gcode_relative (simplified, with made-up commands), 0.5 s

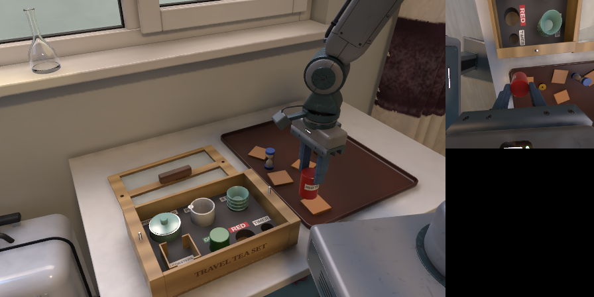R 331 158 142, 0 0 -100, 94 33 0, 39. Base. Camera -236 413 594, 83 -10 -55, -12 -99 -1

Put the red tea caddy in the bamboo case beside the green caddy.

G91 G1 X-42.3 Y107.2 Z15.4 A0.0 B0.0 C0.0 S28.7
